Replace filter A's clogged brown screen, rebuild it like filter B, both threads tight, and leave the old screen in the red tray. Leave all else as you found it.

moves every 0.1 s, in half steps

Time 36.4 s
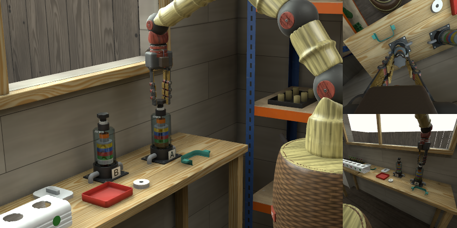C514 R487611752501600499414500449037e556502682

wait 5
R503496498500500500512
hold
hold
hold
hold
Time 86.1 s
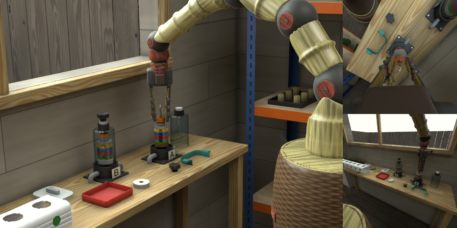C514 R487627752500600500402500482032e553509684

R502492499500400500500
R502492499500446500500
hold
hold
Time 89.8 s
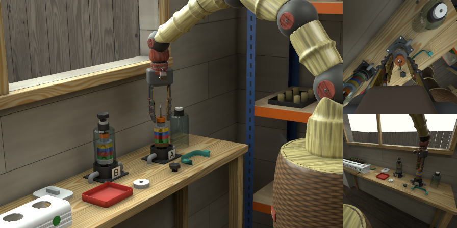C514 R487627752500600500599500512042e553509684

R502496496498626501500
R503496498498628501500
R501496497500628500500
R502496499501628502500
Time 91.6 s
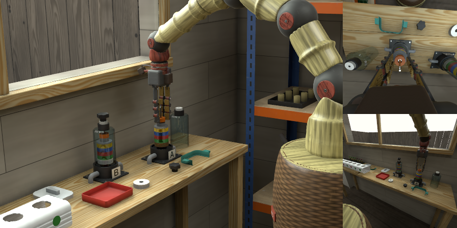C514 R487627752500600499450500413042e553509684

hold
hold
hold
hold
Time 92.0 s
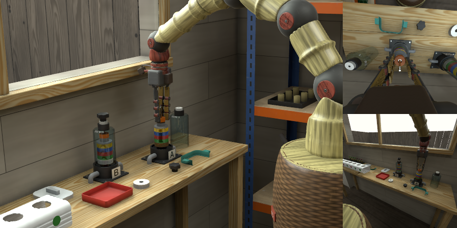C514 R487627752500600499450500413032e553509684

hold
hold
R502496499502468499500
R502496499502422499500
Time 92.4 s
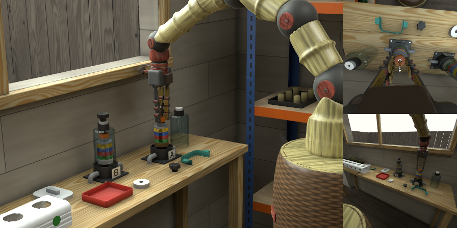C514 R487627752500600499456500410032e553509684

R502494499502386499500
R502494499502374499500
R502494499502372499500
R502494499500372500500
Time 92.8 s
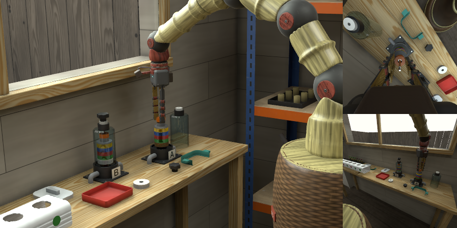C514 R487627752500600500536499407032e553509684

R502494499500372500500
R502496499501372502500
R502494499500372500500
R502494499502372499500
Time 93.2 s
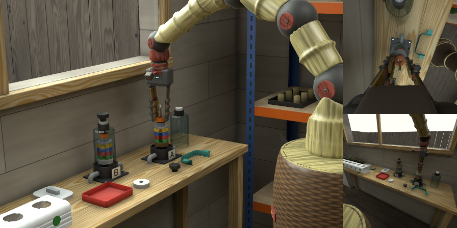C514 R487627752500600499595500470032e553509684

R502494499503372501500
R502494499502374499500
R502494499502374499500
R502494499500372500500
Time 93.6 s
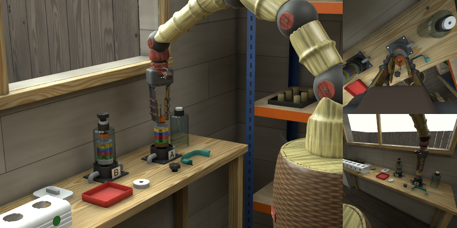C514 R487627752500600500584500554032e553509684

R502494499502372499500
R502494499502372499500
R502494499502372499500
R502494499502372499500
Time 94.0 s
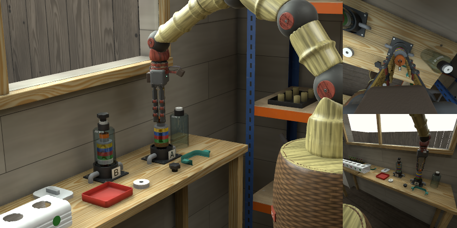C514 R487627752500600499511501599032e553509684

R502494499502372499500
R502494499502372499500
R502494499502372499500
R502494499502372499500
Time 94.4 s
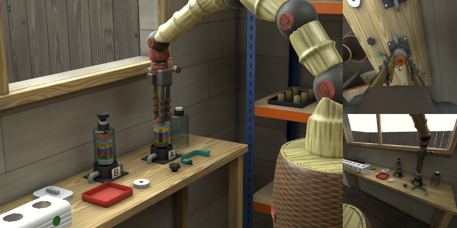C514 R487626752500600499430501571032e553509684

R502492499503372501500
R502492499503372501500
R502490499502374499500
R502490499503374501500
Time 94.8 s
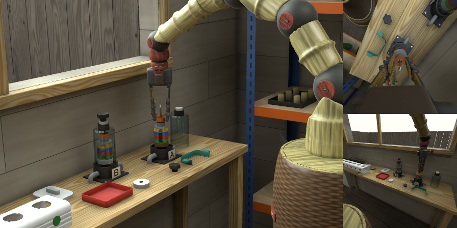C514 R487626752500600499400500491032e553509684

R502490499501402502500
R502490499500450500500
hold
hold
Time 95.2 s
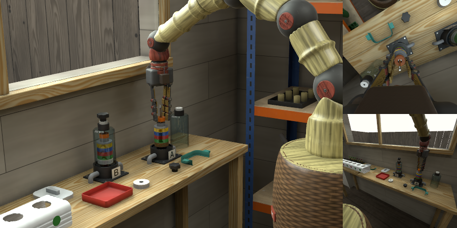C514 R487626752500600499414500449032e553509684

R503496498500500500500
hold
hold
hold
R503496498500500500510
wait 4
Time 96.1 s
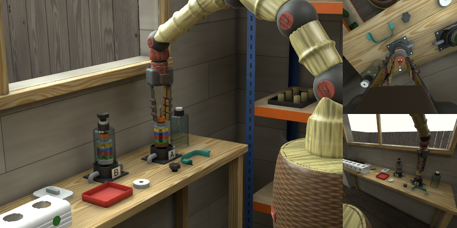C514 R487626752500600499414500449039e553509684

hold
R501496497500506500500
R501496497501540502500
R501496497501580502500
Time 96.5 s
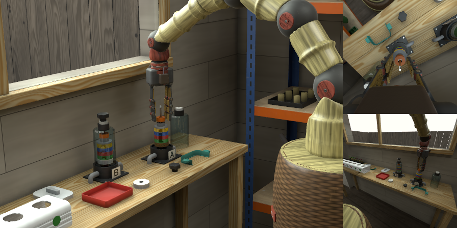C514 R487626752500600500406500465042e553509684

R502496496501606502500
R502496496500612500500
R502496496500614500500
R503496498500614500500
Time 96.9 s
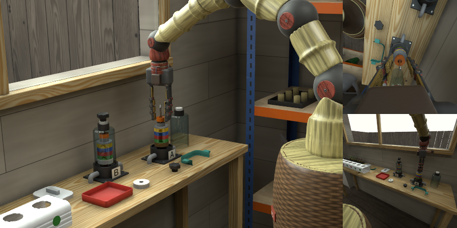C514 R487626752500600500409500541042e553509684

R503496498500612500500
R503496498500612500500
R501496497500612500500
R501496497501614502500
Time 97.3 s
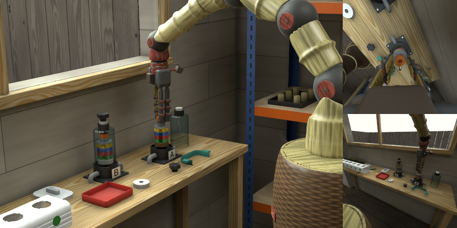C514 R487626752501600500464500593042e553509684

R502496499501614502500
R503496498499612503500
R503496498498612501500
R503496498498612501500
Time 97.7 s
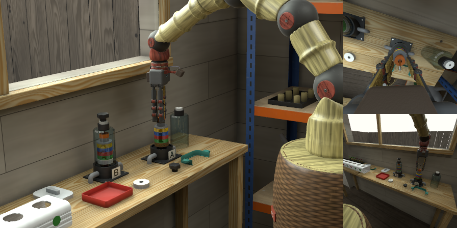C514 R487626752500600500541500591042e553509684

R502496499500614500500
R502496496500608500500
R502496496500574500500
hold
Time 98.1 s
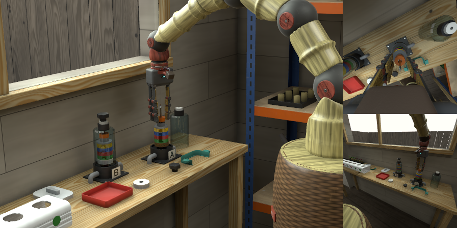C514 R487626752500600500586500551042e553509684

R502496499501506502500
hold
hold
R502496496500500500478
hold
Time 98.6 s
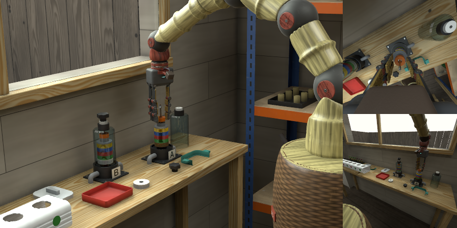C514 R487626752500600500587500550042e554509684

hold
hold
hold
hold
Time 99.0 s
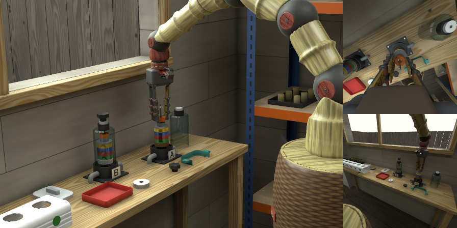C514 R487626752500600500587500550032e553509684

hold
hold
R503496498500480500500
R503496498500440500500
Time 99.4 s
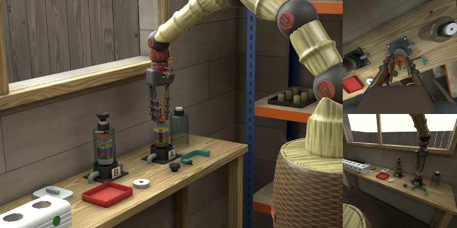C514 R487626752500600500582500558032e553508684

R503496498500406500500
R503496498502390499500
R503496498502388499500
R502496499502390499500
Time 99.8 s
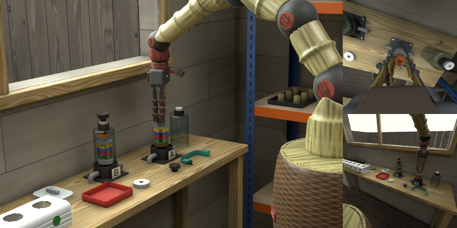C514 R487626752499600500520500598032e554508684

R502496499502390499500
R502496499502388499500
R503494498502388499500
R503494498502390499500
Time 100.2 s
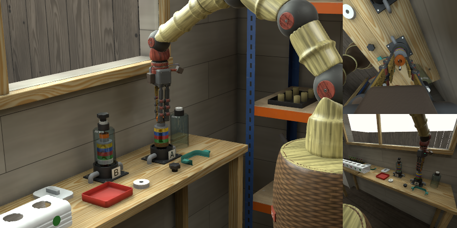C514 R487626752500600499447501584032e554509684

R503494498502390499500
R503492498502388499500
R503492498502388499500
R503490498503388501500
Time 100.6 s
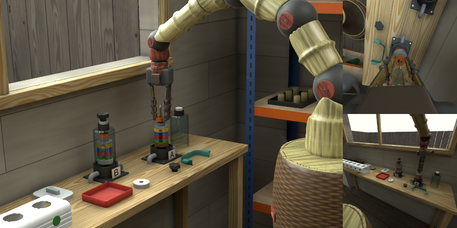C514 R487626752500600499403500523032e554509684

R503490498503408501500
R502490496503450501500
R501494497502484499500
hold
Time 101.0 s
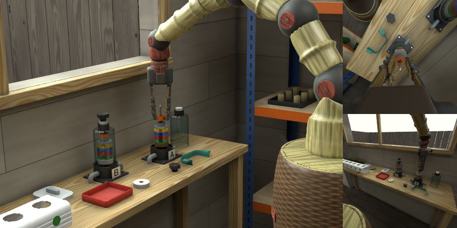C514 R487625752500600500400500491032e554508684

hold
R503470498500504500500
R503438498500508500500
R503406498501516502500
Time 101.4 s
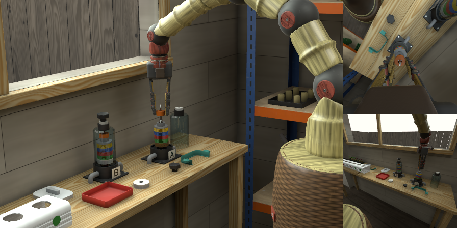C514 R487618752500600500400500495032e555506683

R503402493500522500500
R495420484498524501500
R485452472498522501500
R473496448499526498500
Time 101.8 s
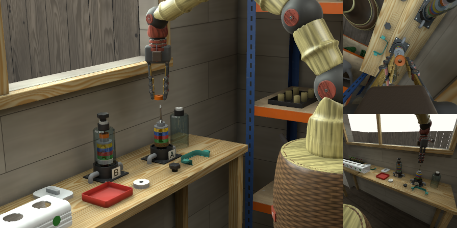C514 R485605748499600500401499511032e557500679

R463530429499532498500
R456566417500540500500
R454590418501544502500
R462614427499546503500
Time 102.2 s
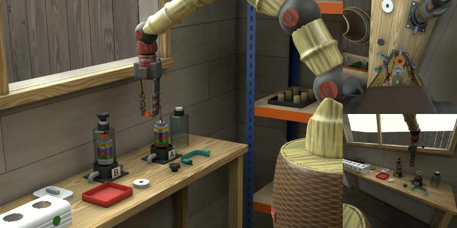C514 R476620732501600500408501538032e551502673

R468622440499548503500
R476630454499548503500
R483632464501546502500
R490624476501534502500
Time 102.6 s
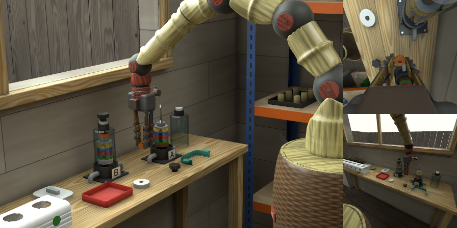C514 R471646724501600500425500566032e542513673

R496608486501522502500
R500580496499512503500
R502552499
R503528501
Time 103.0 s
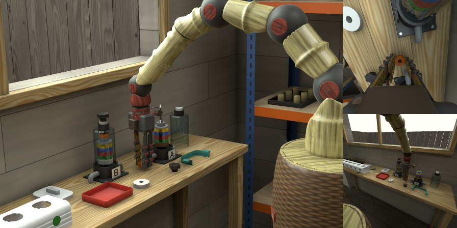C514 R471662723500600500430500571032e537523676

R503516498
R502506499
R501500497
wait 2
R502496499
